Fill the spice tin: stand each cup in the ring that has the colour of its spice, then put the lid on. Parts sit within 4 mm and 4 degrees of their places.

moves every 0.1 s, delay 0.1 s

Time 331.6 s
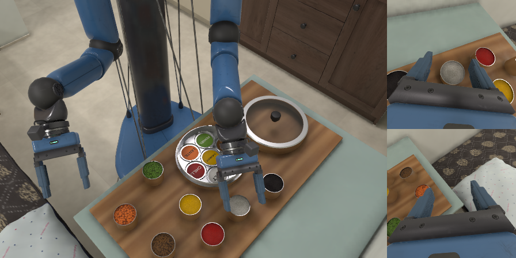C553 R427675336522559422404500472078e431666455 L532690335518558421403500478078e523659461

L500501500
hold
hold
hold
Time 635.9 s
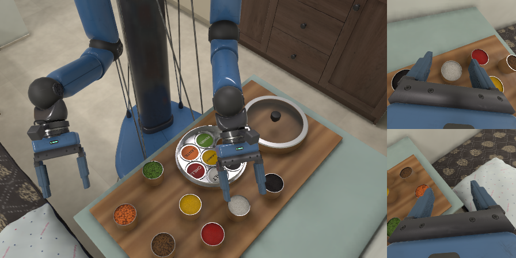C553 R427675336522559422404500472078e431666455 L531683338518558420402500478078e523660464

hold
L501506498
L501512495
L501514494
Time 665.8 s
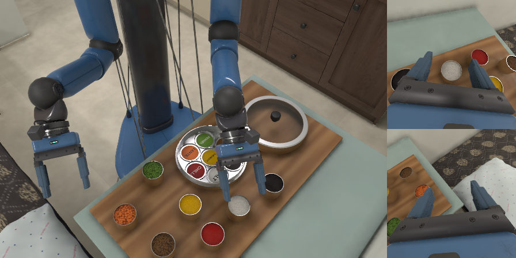C553 R427675336522559422404500472078e431666455 L531683338518557420402500478078e523660464

L501506498
L501513495
L501514493
L501512494
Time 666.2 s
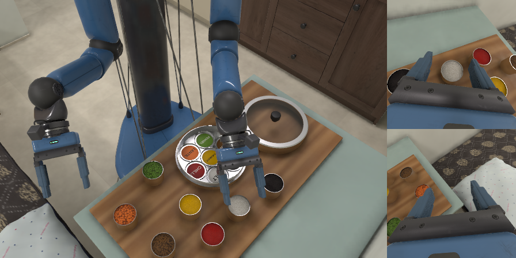C553 R427675336522559422404500472078e431666455 L531687336518558420403500478078e523660463

L501509496
L500506497500500500467
L500503499
L500502500
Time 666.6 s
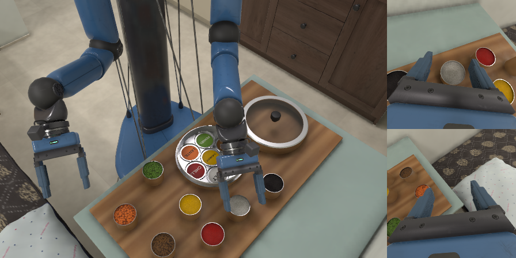C553 R427675336522559422404500472078e431666455 L532690334518557420403500478078e523659461

hold
hold
hold
hold
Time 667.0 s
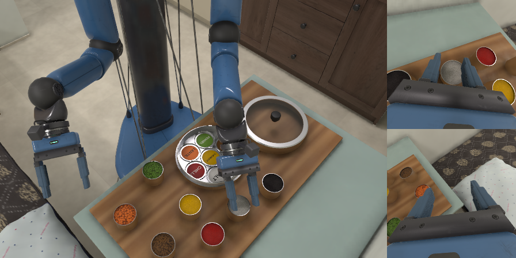C553 R427675336522559422404500472078e431666455 L532691335518557420403500478045e523659461

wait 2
L500492500
L500484501500500500533
L499478504
L498478507
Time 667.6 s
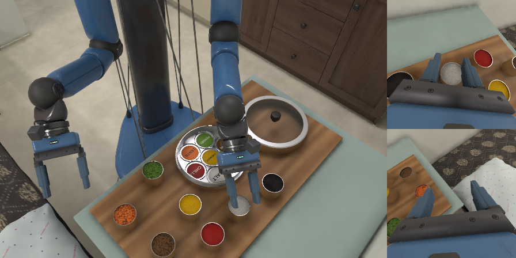C553 R427675336522559422404500472078e431666455 L532686335518557420403500478045e523659461

L498489508
L499501506
L500504503
hold
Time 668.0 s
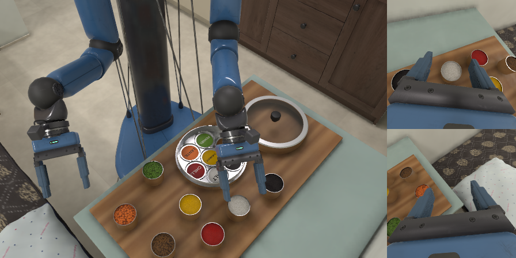C553 R427675336522559422404500472078e431666455 L531683338518557420402500478078e523660464

hold
hold
L501507498
L501513495
L501514494
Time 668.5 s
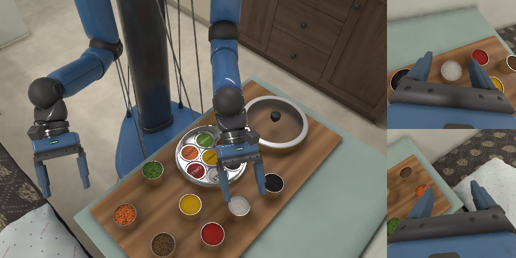C553 R427675336522559422404500472078e431666455 L531684337518558420403500478078e523660464

L501512494
L501509496
L501505497500500500467
L500503499
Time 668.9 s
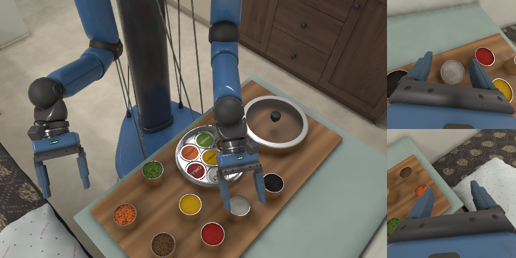C553 R427675336522559422404500472078e431666455 L532690335518557420403500478078e523659462

L500502500
L500501500
hold
hold
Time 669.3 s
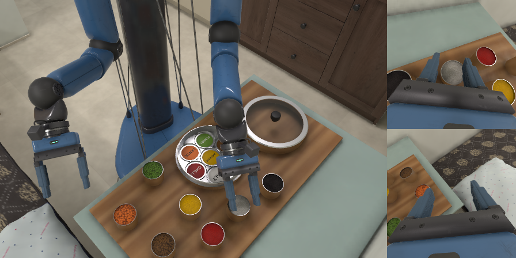C553 R427675336522559422404500472078e431666455 L532691335518558420403500478045e523659461

hold
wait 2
L500492500
L499484501500500500533
L499479504
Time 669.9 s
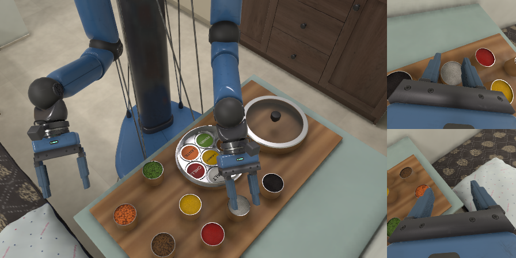C553 R427675336522559422404500472078e431666455 L532688334518557420403500478045e523659461

L498478507
L498489508
L499501507
L500504503
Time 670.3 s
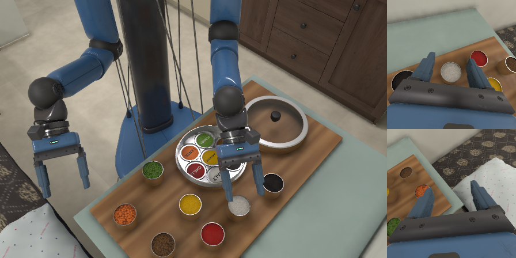C553 R427675336522559422404500472078e431666455 L531682337518558420402500478075e523659463

hold
hold
hold
L501506498
L501513495
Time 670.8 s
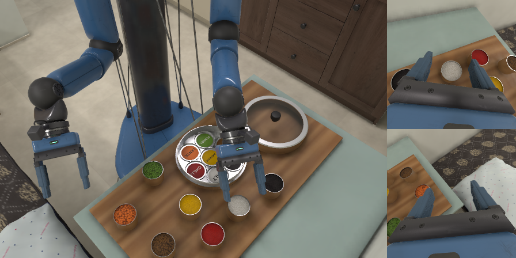C553 R427675336522559422404500472078e431666455 L531683338518558420403500478078e523660464

L501514494
L501512495
L501509496
L501506497500500500467
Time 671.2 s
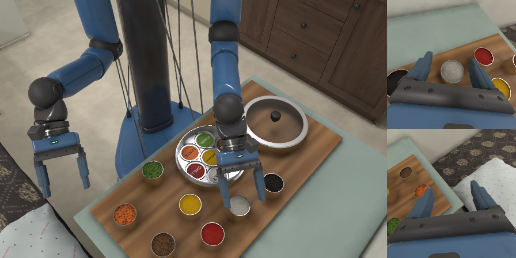C553 R427675336522559422404500472078e431666455 L532689335518558420403500478078e523659462

L500503499
L500502500
hold
hold
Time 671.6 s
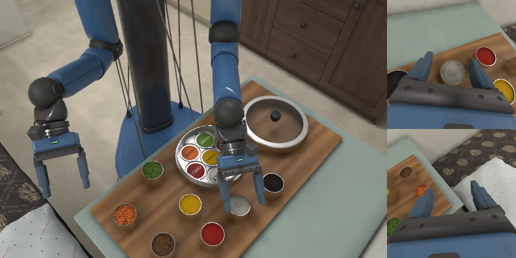C553 R427675336522559422404500472078e431666455 L532691335518558420403500478070e523659461

hold
hold
hold
hold
L500492500
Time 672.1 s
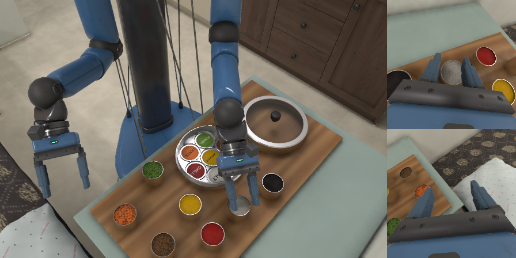C553 R427675336522559422404500472078e431666455 L532691335518558420403500478045e523659461

L500484501500500500533
L499479504
L498478507
L498489508
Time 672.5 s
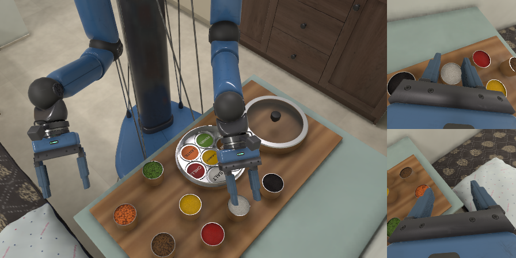C553 R427675336522559422404500472078e431666455 L532684336518558420403500478049e523659462

L499501506
L500504503
L500502501
hold
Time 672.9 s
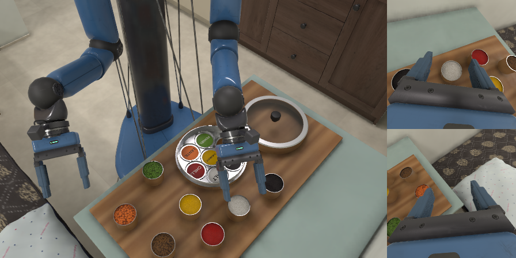C553 R427675336522559422404500472078e431666455 L531683338518558420403500478078e523660464

hold
L501506497
L501512495
L501514494
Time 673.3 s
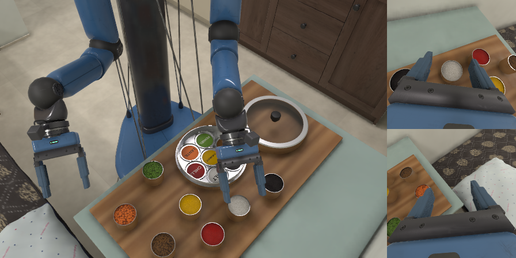C553 R427675336522559422404500472078e431666455 L531685337518558420403500478078e523660463

L501513494
L501509495
L501505497500500500467
L500503499
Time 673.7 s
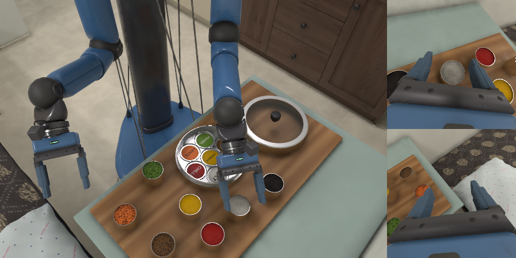C553 R427675336522559422404500472078e431666455 L532690335518558420403500478078e523659462

L500502500
hold
L500500500
hold
hold
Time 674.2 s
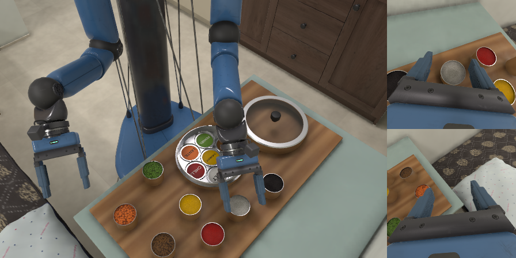C553 R427675336522559422404500472078e431666455 L532691334518558420403500478078e523659461

hold
hold
hold
L500492500
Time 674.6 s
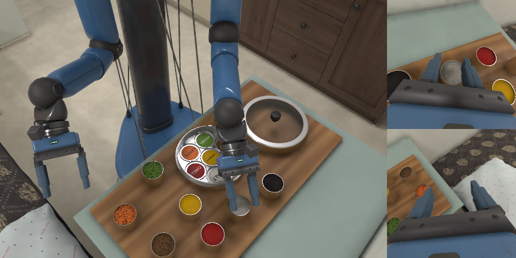C553 R427675336522559422404500472078e431666455 L532691334518558420403500478045e523659461

L500484501500500500533
L499478504
L498478507
L498489508
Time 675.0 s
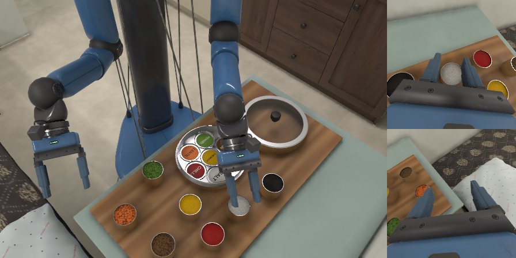C553 R427675336522559422404500472078e431666455 L532686335518558420403500478045e523659461

L499502507
hold
hold
hold
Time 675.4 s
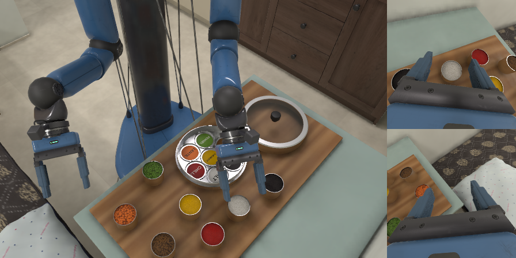C553 R427675336522559422404500472078e431666455 L531683338518558420403500478078e523660464

L501507498
L501513495
L501514494
L501512494
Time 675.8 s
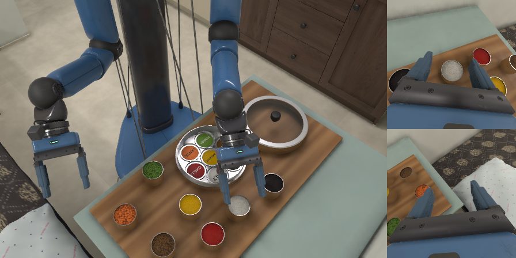C553 R427675336522559422404500472078e431666455 L531686337518558420403500478078e523659463

L501509496
L501506497500500500467
hold
L500502500
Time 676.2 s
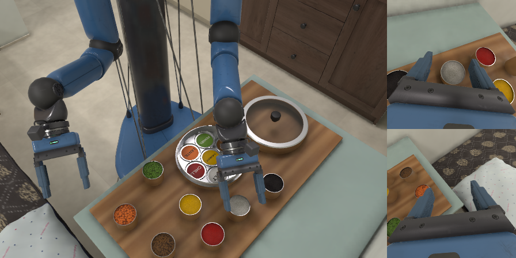C553 R427675336522559422404500472078e431666455 L532690335518558420403500478078e523659461

L500501500
hold
hold
hold
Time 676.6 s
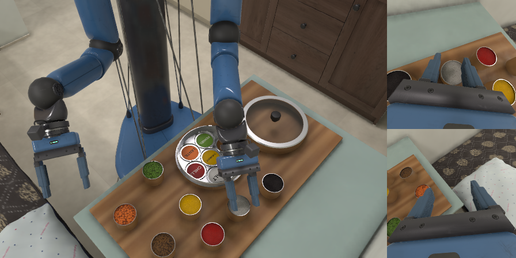C553 R427675336522559422404500472078e431666455 L532691334518558421403500478045e523659461

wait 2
L500492500
L499484501500500500533
L499478504
L498478507
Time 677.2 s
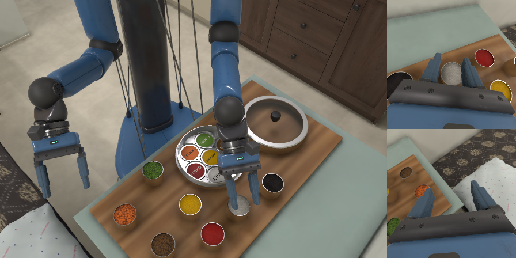C553 R427675336522559422404500472078e431666455 L532687334518558420403500478045e523659461

L498489508
L499501507
L500504503
hold
